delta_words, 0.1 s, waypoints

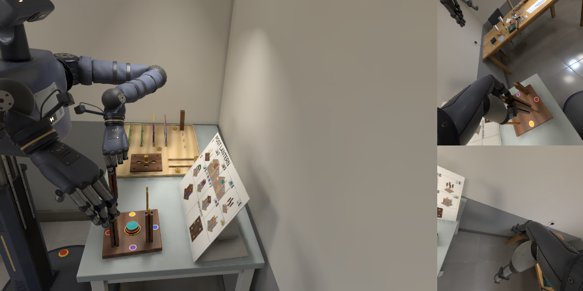R -211 400 417, 0 100 0, 96 0 -27, 96, tips 15 -12 123, 21 106 124, 4 106 125, -13 107 122, -28 104 102. L -286 565 766, 0 100 0, -25 0 97, 9, tips 15 -30 124, 15 -63 125, 6 -45 63, -10 -43 56, -22 -41 51. Base. Camera 817, 6 50 86, 99 -11 0

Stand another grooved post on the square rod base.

R right 0 tipaway 0t500500500 L down 25 tipaway 0 close 9t501485496i502513496m500500500r500500500l501501501 B500500501
